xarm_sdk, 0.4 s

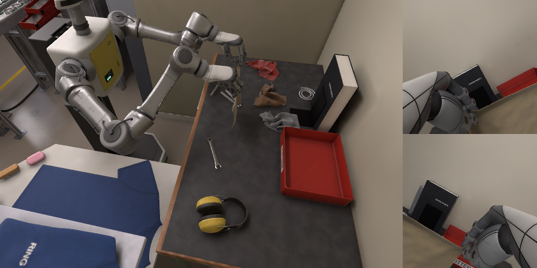R 761 -178 1226, 41 14 -90, 91 -4 41, 0, tips 18 47 132, 24 60 135, 7 56 133, -11 55 131. L 759 6 1226, 42 -12 -90, -91 -8 -42, 0, tips 18 -46 133, 26 -58 136, 7 -57 135, -11 -52 132. Base. Camera 788 -873 1820, -14 61 -78, 98 21 -1
right.set_servo_cartesian([760.7, -178.0, 1226.4, 155.4, -8.0, 91.3])
right.set_gripper_position(0)
right.move_thumb(18.2, 47.5, 132.2)
right.move_index(24.3, 60.1, 135.0)
right.move_middle(6.5, 56.4, 133.5)
right.move_ring(-11.1, 54.5, 131.3)
left.set_servo_cartesian([758.6, 6.2, 1226.1, -155.2, -7.9, -88.9])
left.set_gripper_position(0)
left.move_thumb(17.9, -45.9, 133.2)
left.move_index(25.5, -58.2, 135.6)
left.move_middle(6.9, -56.9, 134.9)
left.move_ring(-11.0, -51.7, 131.6)
base.move(0.0, 0.0, 0.0)

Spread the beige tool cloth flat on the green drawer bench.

right.set_servo_cartesian([764.3, -177.4, 1232.9, 154.8, -7.9, 90.7])
right.move_thumb(18.1, 55.0, 129.2)
right.move_index(23.3, 53.5, 132.8)
right.move_middle(6.5, 56.7, 133.1)
left.set_servo_cartesian([761.0, 6.8, 1231.9, -155.1, -8.0, -88.9])
left.move_thumb(18.8, -56.8, 129.1)
left.move_index(23.5, -49.0, 131.9)
left.move_middle(6.4, -55.0, 133.3)
left.move_ring(-11.0, -51.6, 131.6)
